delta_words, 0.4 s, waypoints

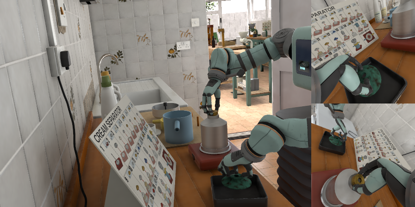R 174 313 1100, 0 100 -1, -73 -1 -69, 25, tips 13 15 104, 20 53 106, 5 53 106. L 189 438 830, 14 93 35, 95 -3 -31, 18, tips 14 -18 91, 14 -59 92, 5 -38 53. Base. Camera 502, -2 23 97, 100 10 0

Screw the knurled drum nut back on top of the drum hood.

R right 1 down 1 away 3 cw 29 close 14t501516496i498488496m500488495 L away 1 close 15t501490496i502511495m500500500
